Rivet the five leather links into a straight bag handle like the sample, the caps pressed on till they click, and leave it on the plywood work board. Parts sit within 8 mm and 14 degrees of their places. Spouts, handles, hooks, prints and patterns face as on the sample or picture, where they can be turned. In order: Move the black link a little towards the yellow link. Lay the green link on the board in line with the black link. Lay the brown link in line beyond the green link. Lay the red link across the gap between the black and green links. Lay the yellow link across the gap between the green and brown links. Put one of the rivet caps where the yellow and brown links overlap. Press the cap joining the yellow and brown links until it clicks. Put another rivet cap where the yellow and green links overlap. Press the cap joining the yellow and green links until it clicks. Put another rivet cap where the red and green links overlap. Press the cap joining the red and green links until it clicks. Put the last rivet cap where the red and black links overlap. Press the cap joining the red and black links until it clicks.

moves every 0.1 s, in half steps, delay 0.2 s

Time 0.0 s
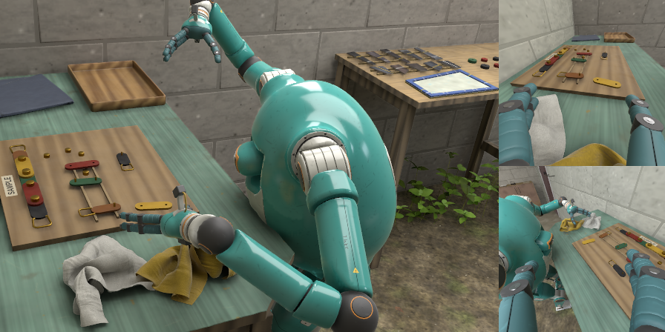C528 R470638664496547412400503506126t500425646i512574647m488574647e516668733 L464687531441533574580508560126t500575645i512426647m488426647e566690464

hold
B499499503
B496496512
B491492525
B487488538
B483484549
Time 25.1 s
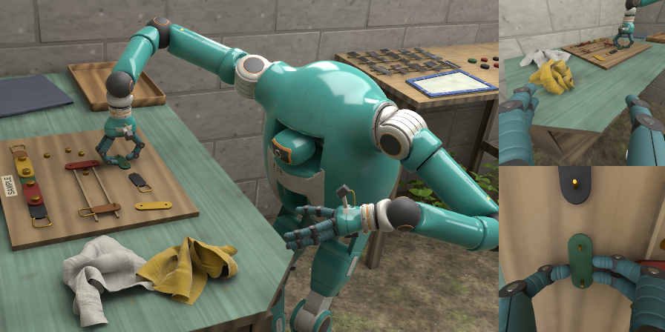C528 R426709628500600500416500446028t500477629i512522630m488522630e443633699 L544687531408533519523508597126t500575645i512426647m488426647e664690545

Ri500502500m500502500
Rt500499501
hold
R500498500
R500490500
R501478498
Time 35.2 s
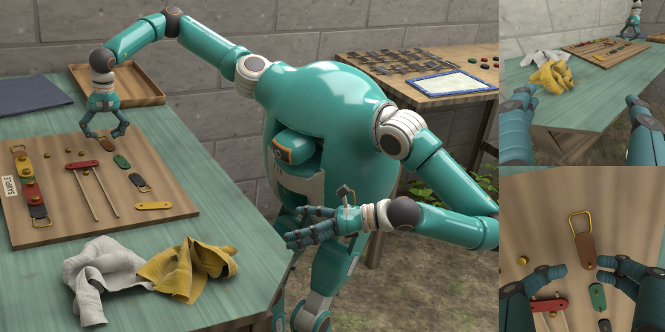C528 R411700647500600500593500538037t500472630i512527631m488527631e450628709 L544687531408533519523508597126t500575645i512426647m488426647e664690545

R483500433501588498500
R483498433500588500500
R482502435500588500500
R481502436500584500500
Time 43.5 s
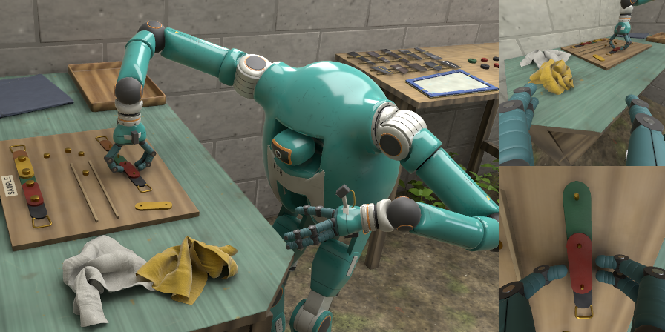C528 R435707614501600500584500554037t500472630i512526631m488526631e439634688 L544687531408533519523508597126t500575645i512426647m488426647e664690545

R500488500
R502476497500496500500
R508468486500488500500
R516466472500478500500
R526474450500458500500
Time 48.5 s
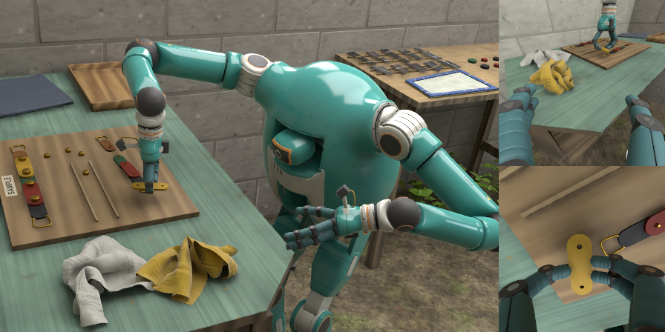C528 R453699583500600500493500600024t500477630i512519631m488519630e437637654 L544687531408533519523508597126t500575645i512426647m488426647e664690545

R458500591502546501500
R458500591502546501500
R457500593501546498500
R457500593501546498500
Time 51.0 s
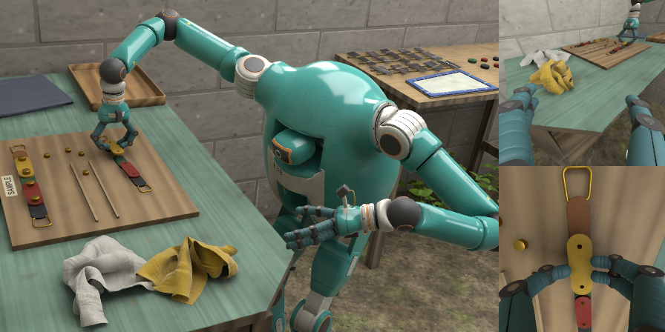C528 R419704639500600500583500555024t500477630i512519631m488519630e448629707 L544687531408533519523508597126t500575645i512426647m488426647e664690545

R499506502
R499506502
R500506500
R500508500
R500508500
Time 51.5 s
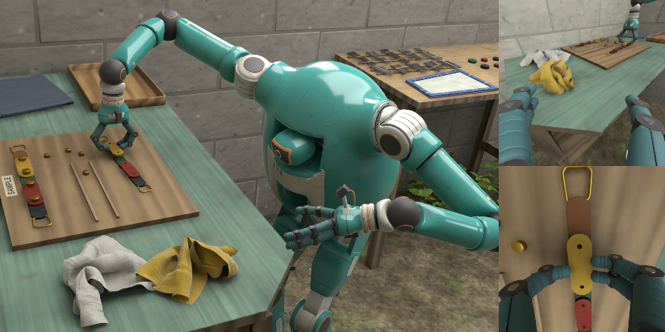C528 R419705639500600500583500555024t500477630i512519631m488519630e448629707 L544687531408533519523508597126t500575645i512426647m488426647e664690545

R500510500
R500512500
hold
hold
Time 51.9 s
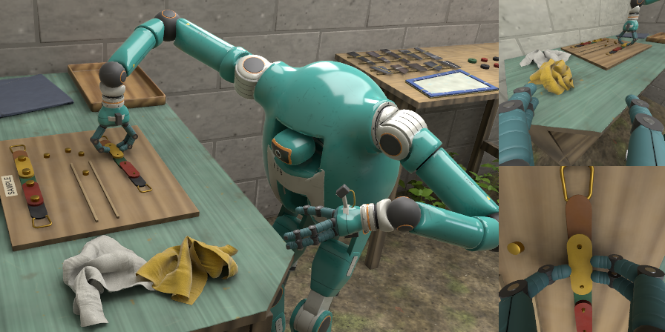C528 R419707639500600500583500555024t500477630i512519631m488519630e448629707 L544687531408533519523508597126t500575645i512426647m488426647e664690545

hold
Rt500503499i500499500m500499500
Rt500501500i500499500m500499500
Rt500498500i500501500m500502500
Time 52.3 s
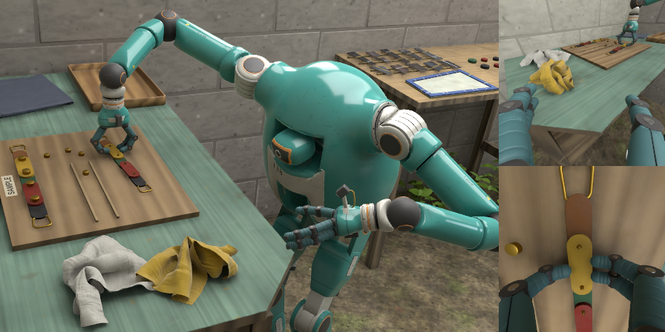C528 R419707639500600500583500555024t500477629i512519631m488519630e448630706 L544687531408533519523508597126t500575645i512426647m488426647e664690545

Rt500497500i500503500m500503500
Rt500495500i500504500m500504500
Ri500506500m500506500
hold
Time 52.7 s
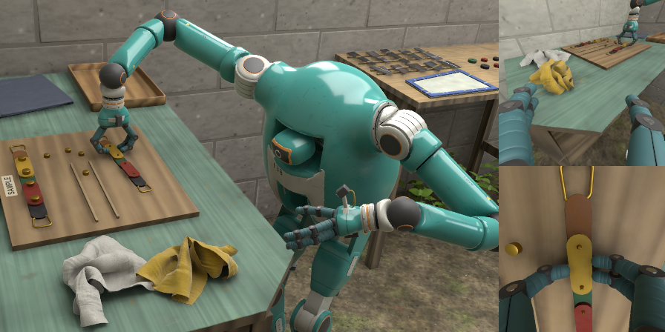C528 R419707639500600500583500555029t500475630i512521631m488521631e448630706 L544687531408533519523508597126t500575645i512426647m488426647e664690545

hold
hold
hold
R500494500
R500484500
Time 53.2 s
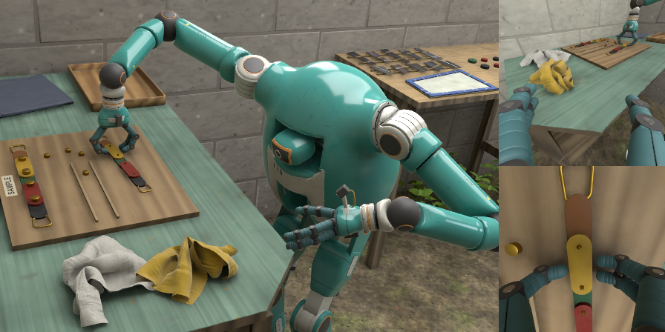C528 R419707639500600500583500555037t500472630i512526631m488526631e448630706 L544687531408533519523508597126t500575645i512426647m488426647e664690545

R494472499t500507500i500495500m500495500
R482464499
R463468497i500495500m500495500
R438482495i500495500m500495500
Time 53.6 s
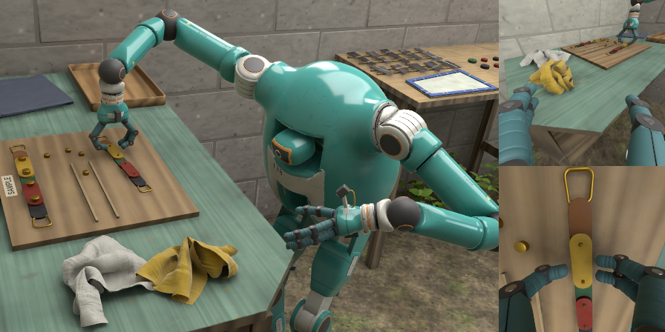C528 R418703639500600500584500555032t500475630i512524631m488524631e448629707 L544687531408533519523508597126t500575645i512426647m488426647e664690545

R422494492t500501500i500495500m500495500e478510462
R413498492t500502500m500496500
R411500491t500503500
R413506495t500500499i500499499
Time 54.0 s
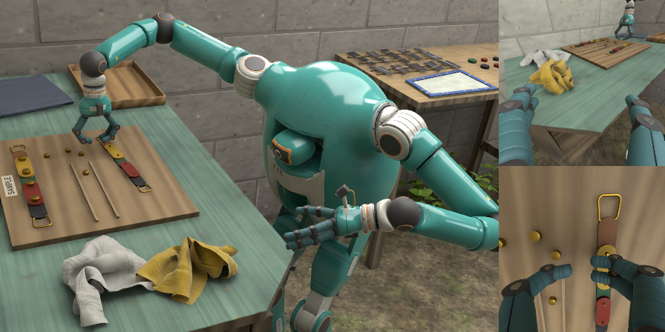C528 R407700638501600500584499555023t500479630i512519631m488519631e445630702 L544687531408533519523508597126t500575645i512426647m488426647e664690545

R427512495t500502499i500497499m500497499
R449518497t500500499i500499500m500499500
R473516499t500502499i500498499m500498499
R489508499t500501500i500501500m500501500
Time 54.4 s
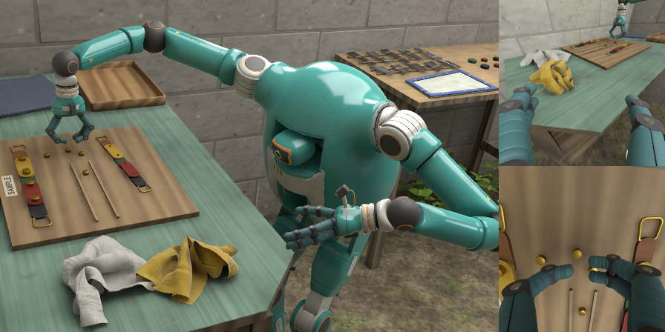C528 R388701637501600500583499555018t500481629i512516630m488516630e440634691 L543687531408533519523508597126t500575645i512426647m488426647e664690545

R497502501t500501501
hold
hold
R503514502
R506526506
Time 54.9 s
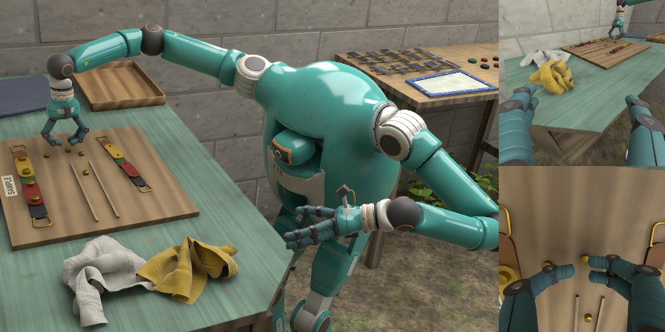C528 R385703636501600500584499555017t500482629i512516630m488516630e439636689 L544687531408533519523508597126t500575645i512426647m488426647e664690545

R504528505
R501520503
R501512498
R501506498
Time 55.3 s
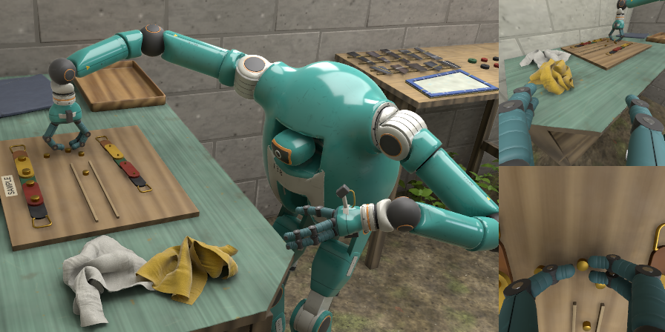C528 R386707637501600500584499555017t500482630i512516630m488516630e439637690 L544687531408533519523508597126t500575645i512426647m488426647e664690545

R500502500
hold
Rt500505500i500496500m500495500
hold
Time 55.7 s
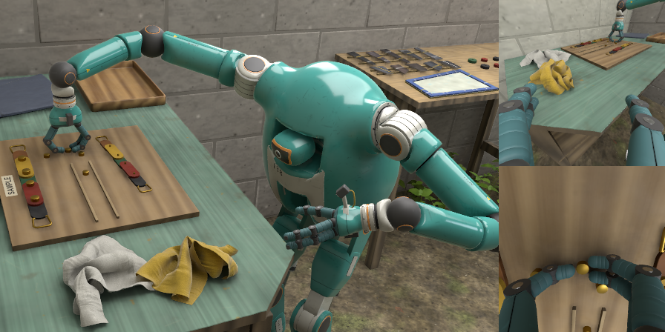C528 R386709637501600500584500555017t500482630i512516630m488516630e439638689 L544687531408533519523508597126t500575645i512426647m488426647e664690545

Rt500505500i500496500m500495500
Rt500504500i500496500m500495500
Rt500499499i500499500m500499500
Rt500500498i500499499m500499499
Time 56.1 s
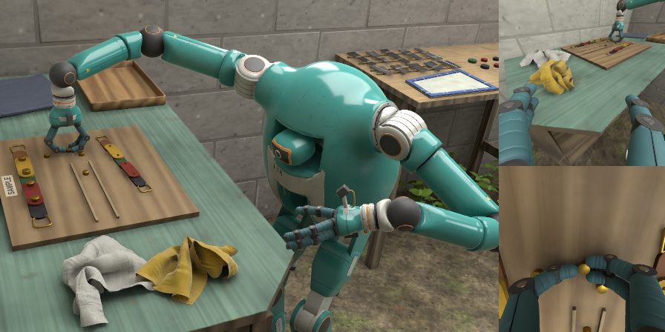C528 R386709637501600500584500555009t500486630i512513630m488512631e439637689 L544687531408533519523508597126t500575645i512426647m488426647e664690545

hold
Rt500503499i500498499m500498499
hold
hold
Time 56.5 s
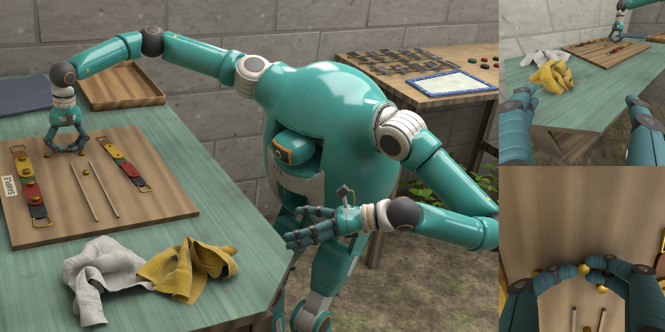C528 R386709637501600500584500555009t500486629i512512630m488512630e439637689 L544687531408533519523508597126t500575645i512426647m488426647e664690545

R500490500
R500478500
R504468500
R512462502
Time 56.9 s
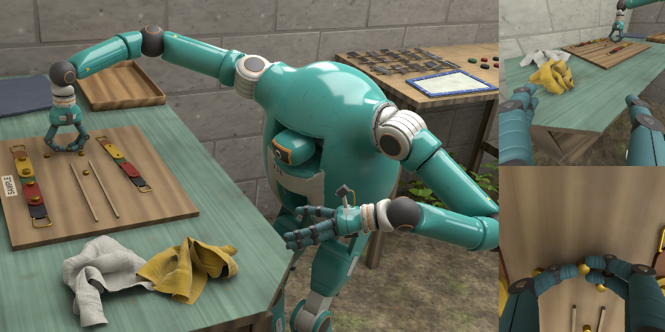C528 R386708637501600500584499555008t500487629i512512630m488511631e439637689 L544687531408533519523508597126t500575645i512426647m488426647e664690545

R535468508
R558478512
R575490517
R586498519
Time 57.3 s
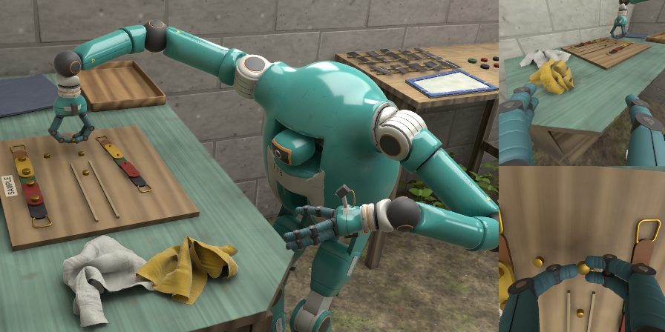C528 R390701638500600500584500555008t500487629i512512630m488511631e440634693 L543687531408533519523508597126t500575645i512426647m488426647e664690545

R588504520
R581506518
R561512514
R539516508
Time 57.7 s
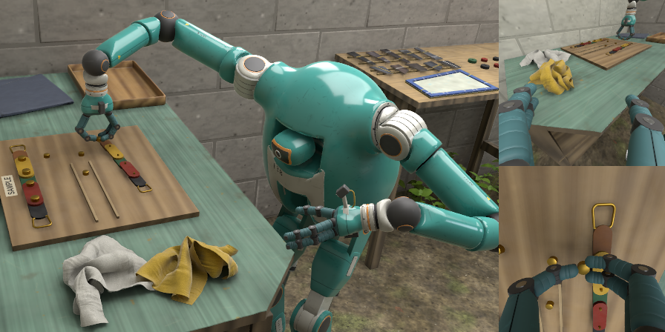C528 R409700642500600500584500555008t500487629i512512630m488511631e447630705 L544687531408533519523508597126t500575645i512426647m488426647e664690545

R519512504
hold
hold
R493504505
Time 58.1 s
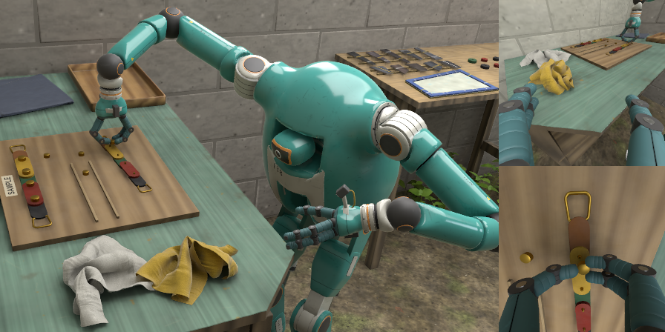C528 R417703644500600500583500555008t500487629i512512630m488511631e450628710 L544687531408533519523508597126t500575645i512426647m488426647e664690545

R486508508
R487508507
R494508503
R497508501
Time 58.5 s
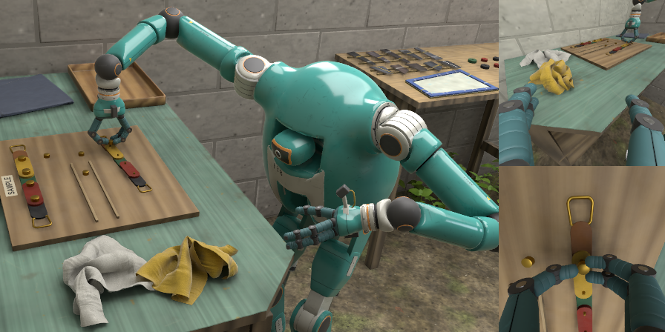C528 R415704645500600500584500555008t500487629i512512630m488511631e450628709 L544687531408533519523508597126t500575645i512426647m488426647e664690545

R500508500
R500508500
R500506500
R500504500
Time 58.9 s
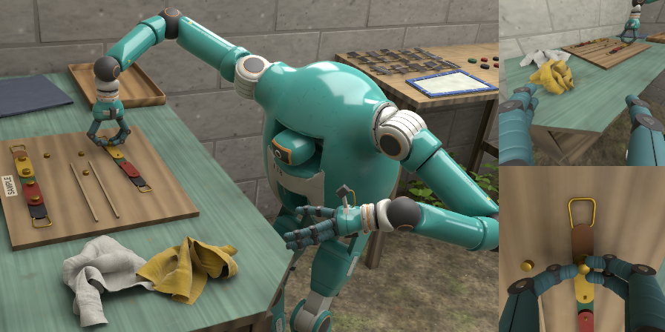C528 R414705645500600500583500555008t500487629i512512630m488511631e450628709 L544687531408533519523508597126t500575645i512426647m488426647e664690545

hold
hold
Rt500501500
Ri500499500m500499500
Rt500499500i500501500m500501500
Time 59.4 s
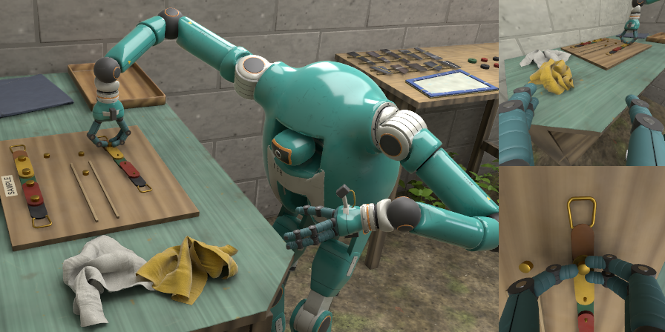C528 R414706645500600500583500555008t500487629i512512630m488511630e450628709 L544687531408533519523508597126t500575645i512426647m488426647e664690545

Rt500498500i500502500m500502500
Rt500496500i500504500m500504500
Rt500497500
Rm500503500
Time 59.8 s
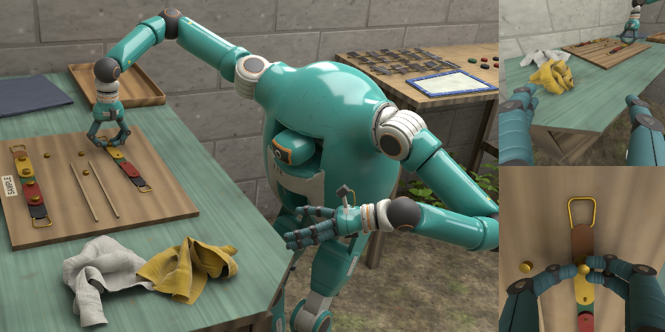C528 R414706645500600500583500555010t500485629i512513630m488512630e450628709 L544687531408533519523508597126t500575645i512426647m488426647e664690545

hold
R500498500
R500490500
R500482500
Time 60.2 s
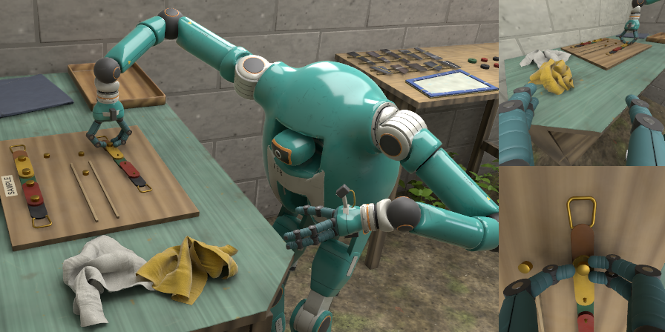C528 R414706645500600500583500555016t500483629i512516630m488516630e450628709 L544687531408533519523508597126t500575645i512426647m488426647e664690545

R500480500501500498500
R502482501503500495500t500505500i500496500m500496500
R510488506505498491500t500506500m500495500
R519492511510498487500i500495500m500495500
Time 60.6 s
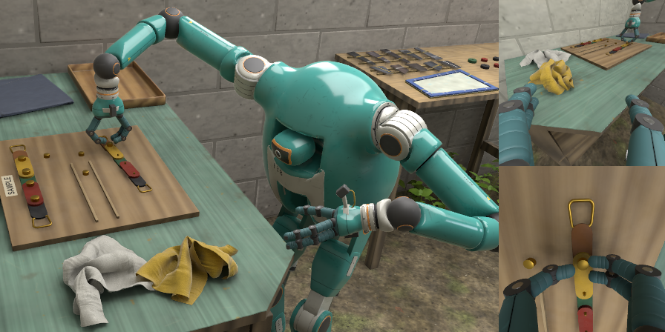C528 R414703645501600500584499555016t500483629i512516630m488516630e450628709 L544687531408533519523508597126t500575645i512426647m488426647e664690545

R525498516511500485500t500504500i500495500m500495500
R525502516511500485500t500503500i500495500m500495500
R518506513507500488500t500503500i500495500m500495500
R508508507504500493500t500504500i500495500m500495500
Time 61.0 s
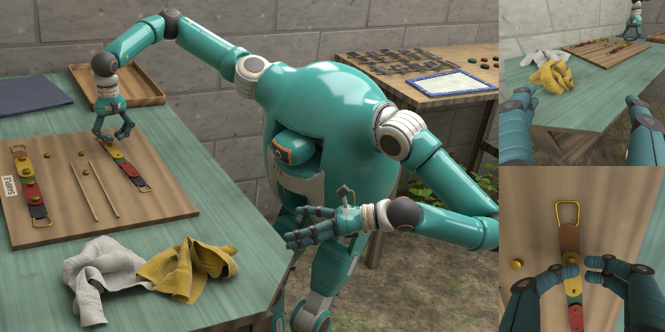C528 R418701648509599506583489555005t500489629i512511630m488511631e449628708 L544687531408533519523508597126t500575645i512426647m488426647e664690545

Rt500504500i500496500
Rt500500499i500499500m500499500
Rt500502498i500498499m500497499
Rt500505496i500495497m500495497
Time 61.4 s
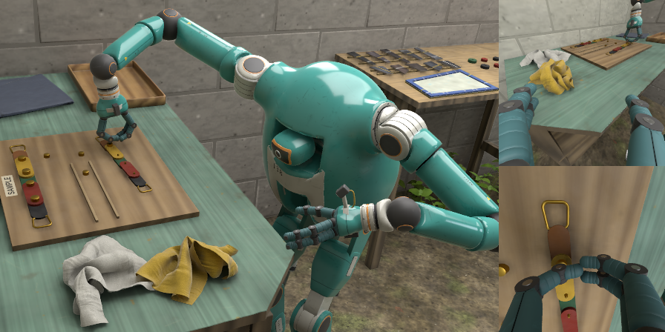C528 R421702650515598509582482555000t500493630i512505630m488505631e449629708 L544687531408533519523508597126t500575645i512426647m488426647e664690545

Rt500507496i500494497m500494497
R501506498t500504498i500496498m500496498
R501510498t500500501i500500501m500499500
R500514500m500500501
R500516500
